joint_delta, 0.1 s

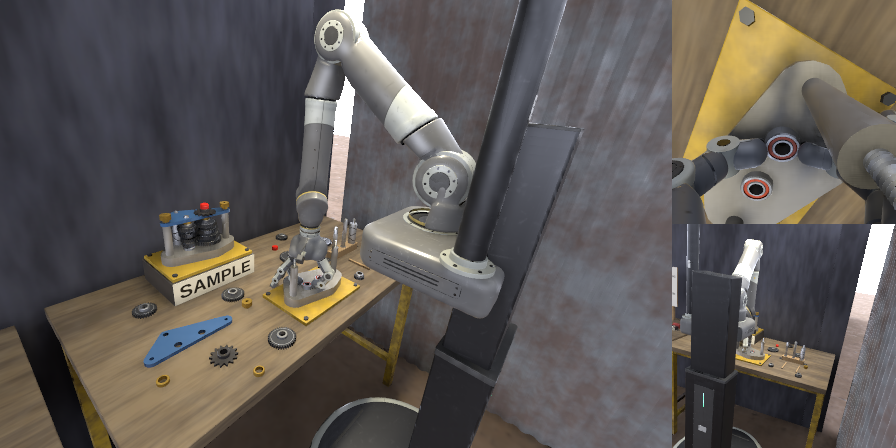R joints -9 42 1 136 -41 2 24, 391 63 49, 0 -1 -100, 90 43 0, 27, tips 0 -27 158, 30 98 175, 0 23 160, -30 98 175. Torso joints 872. Base. Camera -159 665 589, 56 -74 -37, -77 -63 9

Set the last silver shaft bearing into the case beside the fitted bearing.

R498501498501501497501497t500500499i500500500m500500500r500500500
